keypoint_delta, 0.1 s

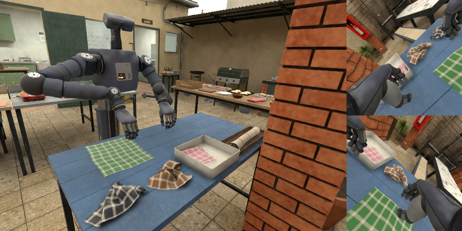R -194 383 794, 4 100 -3, 76 -5 -65, 33, tips 15 23 124, 21 71 125, 4 71 125, -12 72 121, -28 74 109. L -30 383 939, 3 100 -4, -55 5 84, 33, tips 15 -23 124, 21 -71 125, 4 -71 125, -12 -71 122, -27 -74 109. Base. Camera 529, 1 32 95, 100 -4 0

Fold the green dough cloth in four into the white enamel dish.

R465507497494500505500501498t500500500i500500500m500500500r500500500l500500500 L466507495502500501496502508t500500500i500500500m500500500r500500500l500500500 B500500500
